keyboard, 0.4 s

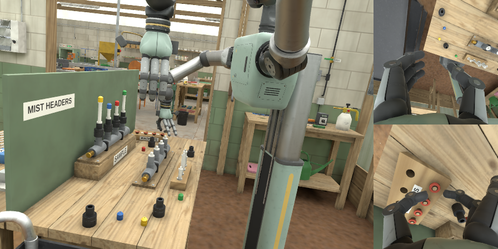R -94 424 1579, 0 100 -2, 61 -1 -79, 28, tips 0 -24 128, 23 103 129, 0 22 131, -23 103 129. L -78 86 690, 1 100 0, -14 0 99, 47, tips 0 33 144, 23 -31 147, 0 -31 147, -23 -31 147. Base. Camera 483, 3 22 97, 99 -12 0

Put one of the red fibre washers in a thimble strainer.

R> f16 w1
